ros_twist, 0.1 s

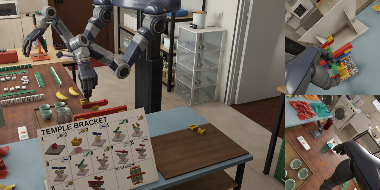R 521 -282 318, 0 0 -100, 100 0 0, 96, tips 15 -12 123, 21 106 124, 4 106 125, -13 107 122, -28 104 102. L 568 215 243, 0 -1 -100, -36 -93 1, 39, tips 15 -19 124, 23 -73 125, 7 -74 126, -10 -41 65, -21 -39 59. Base. Camera 1340 1281 837, -67 -61 -42, -68 73 1

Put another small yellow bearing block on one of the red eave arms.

right_twist: {linear: {x: 0.000, y: 0.000, z: 0.000}, angular: {x: 0.00, y: 0.00, z: 0.00}}
right_gripper: {position: 0.096}
right_thumb: {thumb_x: 0.000, thumb_y: 0.000, thumb_z: 0.000}
right_index: {index_x: 0.000, index_y: 0.000, index_z: 0.000}
right_middle: {middle_x: 0.000, middle_y: 0.000, middle_z: 0.000}
right_ring: {ring_x: 0.000, ring_y: 0.000, ring_z: 0.000}
right_little: {little_x: 0.000, little_y: 0.000, little_z: 0.000}
left_twist: {linear: {x: -0.158, y: 0.147, z: 0.046}, angular: {x: 0.08, y: 0.03, z: 0.17}}
left_gripper: {position: 0.039}
left_thumb: {thumb_x: 0.000, thumb_y: 0.000, thumb_z: 0.000}
left_index: {index_x: 0.000, index_y: 0.000, index_z: 0.000}
left_middle: {middle_x: 0.000, middle_y: 0.000, middle_z: 0.000}
left_ring: {ring_x: 0.000, ring_y: 0.000, ring_z: 0.000}
left_little: {little_x: 0.000, little_y: 0.000, little_z: 0.000}
cmd_vel: {linear: {x: 0.000, y: 0.000}, angular: {z: 0.00}}
